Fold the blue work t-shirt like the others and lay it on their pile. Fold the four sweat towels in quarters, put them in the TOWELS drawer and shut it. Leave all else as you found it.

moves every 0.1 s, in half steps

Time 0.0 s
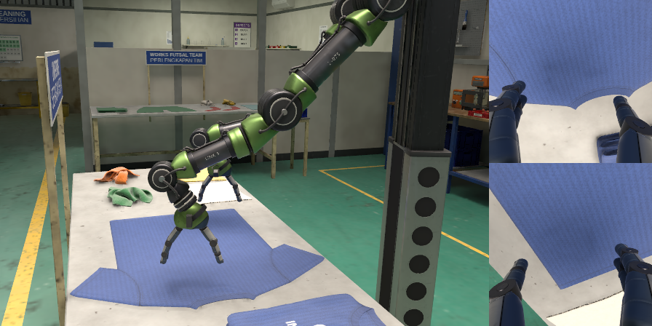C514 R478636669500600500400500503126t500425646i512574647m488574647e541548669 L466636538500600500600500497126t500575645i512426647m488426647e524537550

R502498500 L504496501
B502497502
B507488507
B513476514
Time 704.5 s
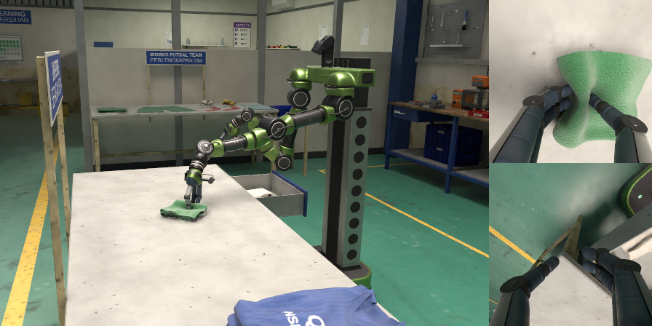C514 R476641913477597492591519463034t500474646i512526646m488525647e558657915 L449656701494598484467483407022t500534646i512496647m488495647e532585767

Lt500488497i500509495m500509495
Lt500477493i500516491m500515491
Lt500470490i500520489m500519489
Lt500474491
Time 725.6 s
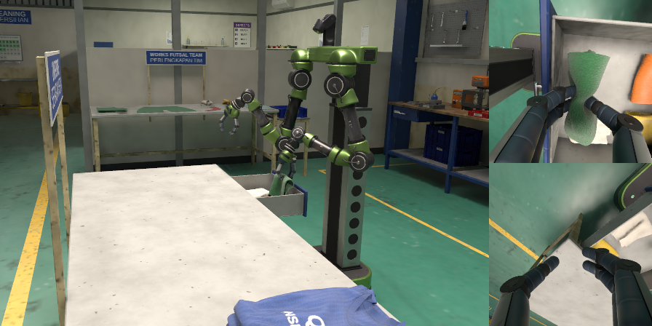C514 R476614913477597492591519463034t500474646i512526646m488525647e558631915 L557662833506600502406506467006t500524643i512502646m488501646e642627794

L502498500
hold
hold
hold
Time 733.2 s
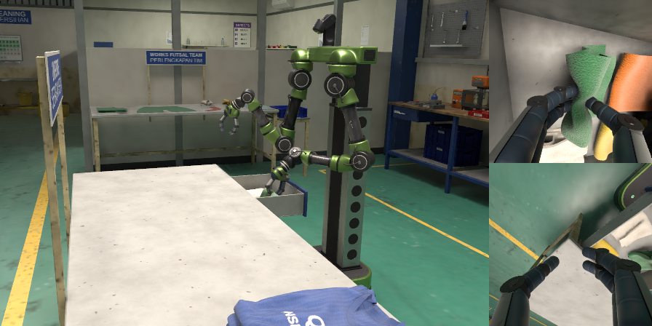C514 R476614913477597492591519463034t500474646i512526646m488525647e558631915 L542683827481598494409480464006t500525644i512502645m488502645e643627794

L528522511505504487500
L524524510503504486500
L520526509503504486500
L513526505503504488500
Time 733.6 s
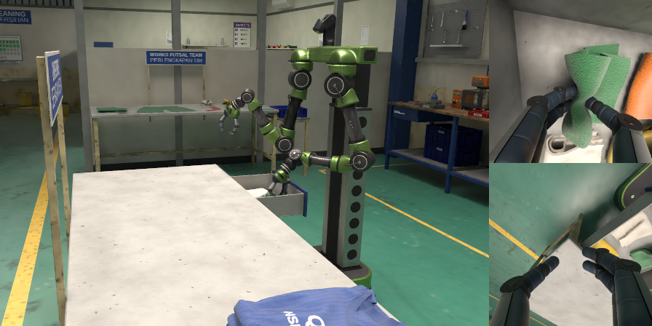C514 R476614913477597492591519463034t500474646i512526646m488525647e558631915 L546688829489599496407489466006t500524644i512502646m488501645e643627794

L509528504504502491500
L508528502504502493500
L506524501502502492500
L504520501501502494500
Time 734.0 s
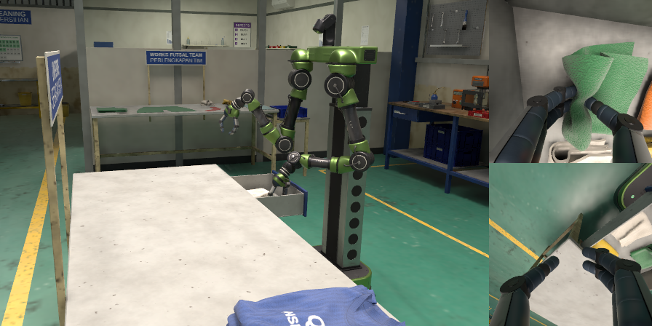C514 R476614913477597492591519463034t500474646i512526646m488525647e558631915 L547693829494600498406494467006t500524643i512502646m488501645e643627796

hold
hold
hold
L502502500500500498500t500478492i500517490m500517490
L502502500501500496500t500485495i500505495m500505495
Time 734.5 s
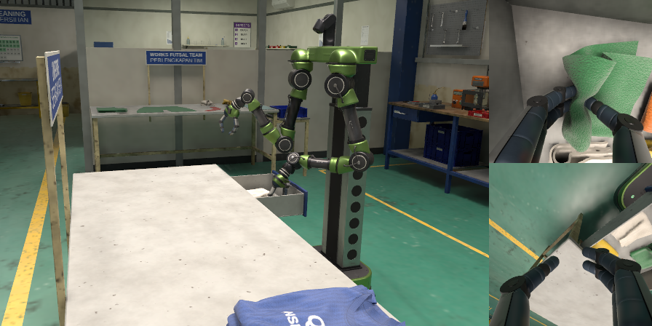C514 R476614913477597492591519463034t500474646i512526646m488525647e558631915 L547693829495600499406495467006t500524643i512502646m488501646e642627796

L502502500501500494500t500499500i500483500m500483500
Lt500509502i500472501m500469501
L504502501501500494500t500512503i500468501m500471501
L504502501501500494500t500513503i500473500m500474500
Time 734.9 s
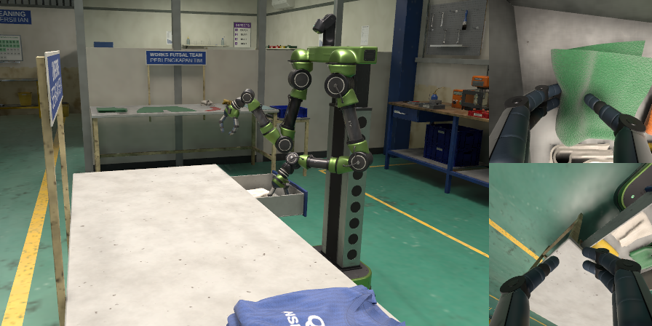C514 R476614913477597492591519463034t500474646i512526646m488525647e558631915 L547694829498600499405498467041t500531645i512474647m488473647e642628797

R502498500 L504502501503500495500t500510502i500487500m500489500
L504502499503500495500t500507501i500497500m500497500
L504502499501500494500t500505500
L504502501501500494500t500503500
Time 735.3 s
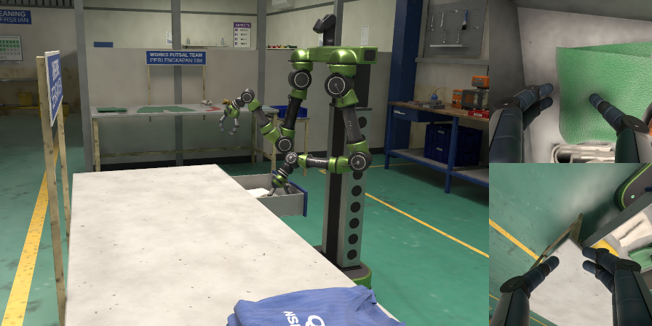C514 R476614913477597492591519463034t500474646i512526646m488525647e558631915 L548694829501600501405502467054t500537646i512466647m488466647e641628798

L504502501501500494500
L504502501501500494500t500501500
L504502501502500492500t500499500
hold
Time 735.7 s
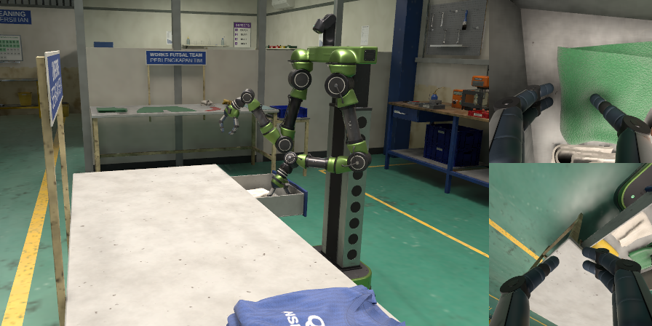C514 R476614913477597492591519463034t500474646i512526646m488525647e558631915 L548694830504600502406505467055t500538646i512467647m488467647e640628799

Lt500497500
L504504499
Lt500496500
Lt500496500
Lt500496500
Lt500496499
Lt500496499
hold
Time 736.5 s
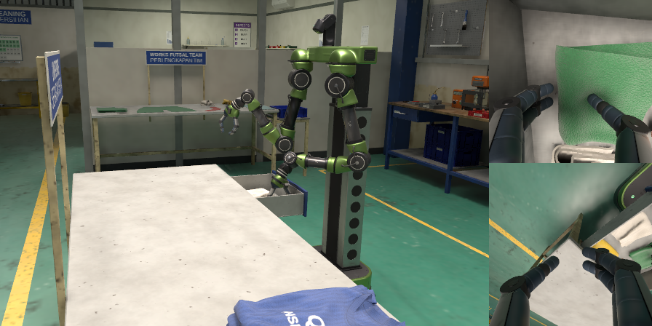C514 R476614913477597492591519463034t500474646i512526646m488525647e558631915 L548694829505600502406505467050t500534645i512467647m488467647e640628799

hold
L504498501503500497500
L504494501t500499501
L502486500501500496500
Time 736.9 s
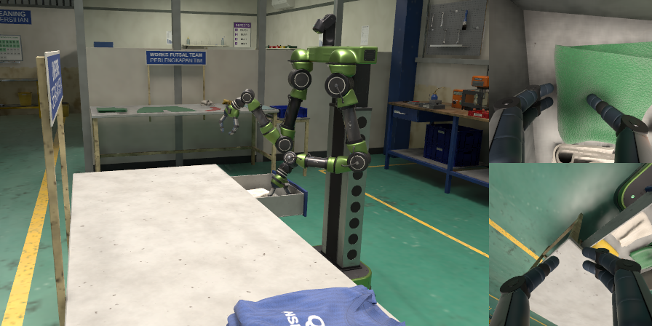C514 R476614913477597492591519463034t500474646i512526646m488525647e558631915 L548693830506600503406507468050t500533645i512467647m488467647e640628800

L502480500501500496500
L502474500501500494500
L502472500
L500470500501500494500t500501500
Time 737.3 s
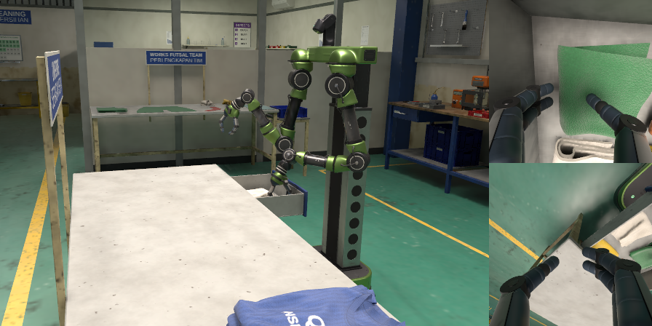C514 R476614913477597492591519463034t500474646i512526646m488525647e558631915 L548689830509600503406510468049t500532646i512467647m488467647e640629800

L500468500t500502500
L500468500
L500466500500500502500
L498464500
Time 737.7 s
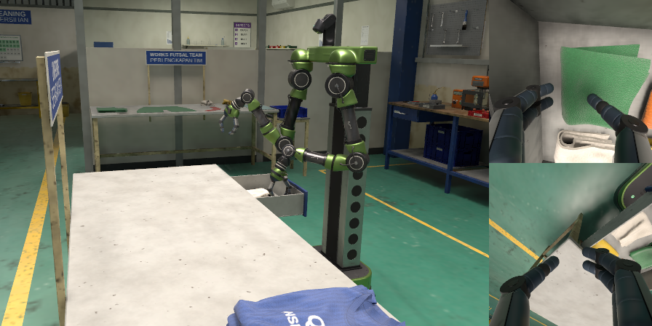C514 R476614913477597492591519463034t500474646i512526646m488525647e558631915 L548684830510599504406510468050t500534646i512467647m488467647e639629801

L496464501499500504500
L492462500499500506500
L489462502
L487460501499500506500
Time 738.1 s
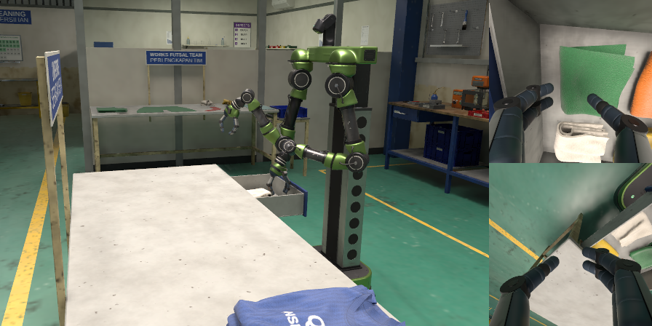C514 R476614913477597492591519463034t500474646i512526646m488525647e558631915 L546677830507600503406508467051t500534646i512467647m488467647e639629801

L485458501499500506500
L484456500
L484456500497500505500
L486462499
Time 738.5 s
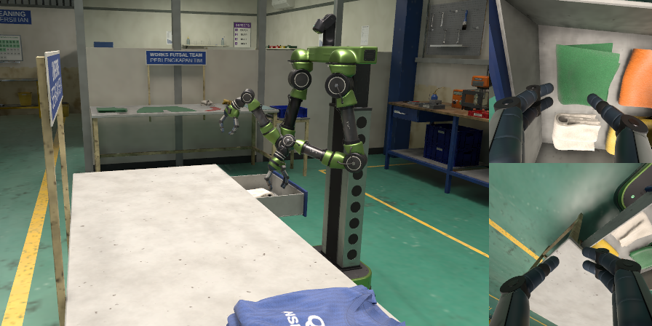C514 R476614913477597492591519463034t500474646i512526646m488525647e558631915 L543670830504600502406504467051t500534646i512467647m488467647e636630802

L490470500
L494482499500500502500
hold
L500496500
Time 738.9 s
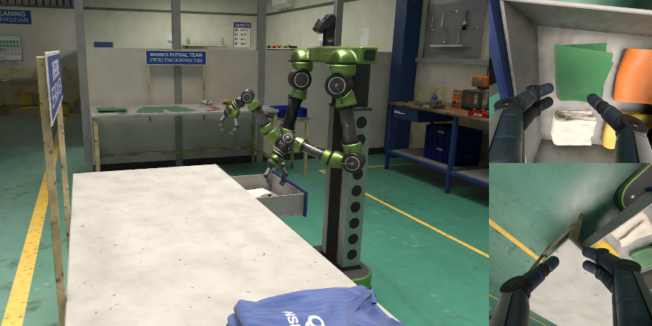C514 R476614913477597492591519463034t500474646i512526646m488525647e558631915 L542667829503600501406503467051t500534646i512467647m488467647e635630803

hold
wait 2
L495480519495500511500t500491500i500509500m500508500
L489458537493500521500t500488500i500512500m500512500
L486442552489502530500t500488500i500512500m500512500
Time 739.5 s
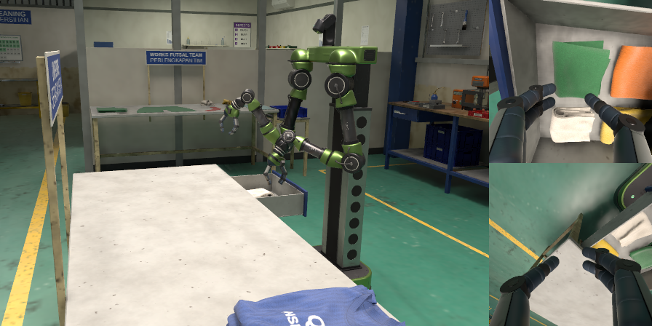C514 R476614913477597492591519463034t500474646i512526646m488525647e558631915 L541664832498600499406498467038t500528646i512473647m488472647e634630801

L486442552489502530500t500496499i500504499m500503499
L489460537492500523500t500488496i500510497m500509497
L495480519t500496499i500503499m500503499
Lt500490497i500508498m500508498
